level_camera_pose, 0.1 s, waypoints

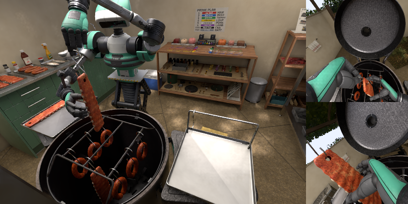R -301 362 546, 98 12 -15, -14 -5 -99, 85, tips 15 -8 124, 21 93 126, 4 92 126, -13 91 122, -28 91 109. L -297 142 553, -24 97 -3, -16 -1 99, 0, tips 12 -41 124, 18 -49 125, 7 -44 67, -10 -42 59, -21 -41 53. Base. Camera 1566, -3 56 83, 100 6 0
R425591387598512485486495401085t500500500i500500500m500500500r500500500l500500500 L426536388476597497484499599000t500500500i500500500m500500500r500500500l500500500 B500500500

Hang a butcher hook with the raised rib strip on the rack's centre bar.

R425591387598513485486495401094t500498500i500505500m500507500r500508500l500508497 L426535388476597498482498598000t503488496i501511495m500500497r500499499l500499498
